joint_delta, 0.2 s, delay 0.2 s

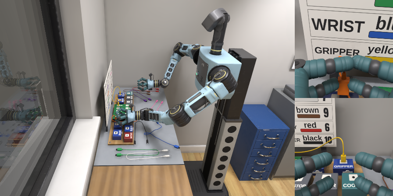R joints 64 77 -121 114 -61 -65 -131, 494 -352 133, 100 -2 -6, -2 -100 2, 25, tips 19 -21 109, 19 21 109, -19 21 109, -19 -21 109. L joints 50 11 -95 65 -42 -67 -150, 641 42 93, 100 4 -4, 4 -100 5, 0, tips 19 15 106, 19 4 104, -19 -13 110, -19 13 110. Torso joints 739. Base. Camera 524 1174 854, -7 -87 -48, -100 6 4

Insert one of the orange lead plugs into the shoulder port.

R500500500500500500500501t500500500i500500500m500501500r500499500 L500511500514499497499500t500501500i500499501m500509494r500492494 B500500500
